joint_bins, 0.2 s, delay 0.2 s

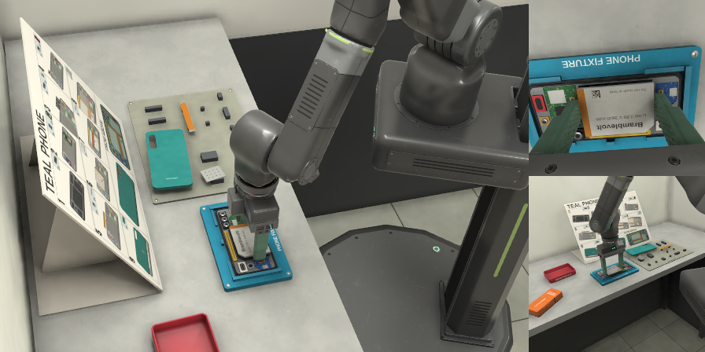R joints -56 52 96 0 31 32, 366 344 29, 0 0 -100, -41 91 0, 72. Torso joints 507. Camera 285 1229 1060, 6 -71 -71, -99 -14 6

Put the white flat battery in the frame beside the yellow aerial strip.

128 130 128 128 127 128 160 128
